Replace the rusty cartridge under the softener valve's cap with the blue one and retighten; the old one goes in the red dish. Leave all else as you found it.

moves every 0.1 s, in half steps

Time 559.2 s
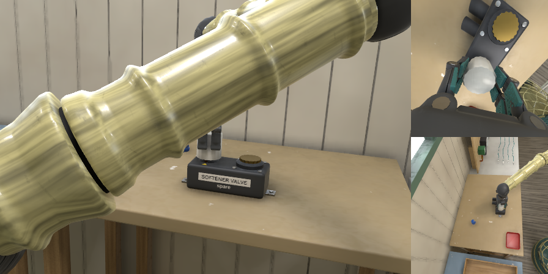C515 R506568495501600499506499400055e550490385

R502492496500394500500e533568502
R501492497500394500500e521542498
R501492497502394499500
R501490497500394500500
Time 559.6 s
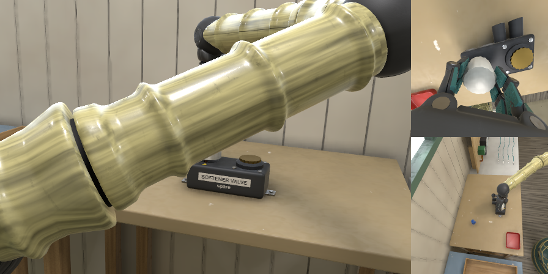C515 R506568495501600500575499434055e555501386

R502490496500394500500
R502490496500394500500e511522498
R502490496500396500500e511524498
R502490496500406500500
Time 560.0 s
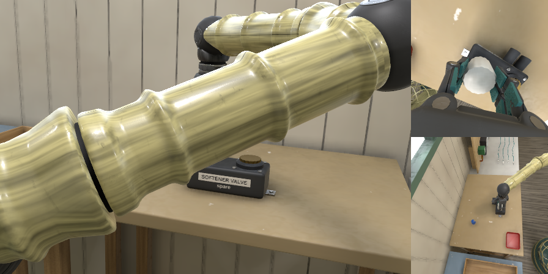C515 R506568495501600500600499505055e557505386

R502490496500428500500
R501492497500460500500
hold
hold
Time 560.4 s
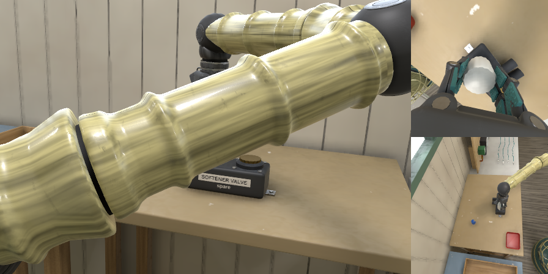C515 R506566495500600501595500530055e557506385

R501486497
R499470498
R492446498499508498500
R477436498500518500500
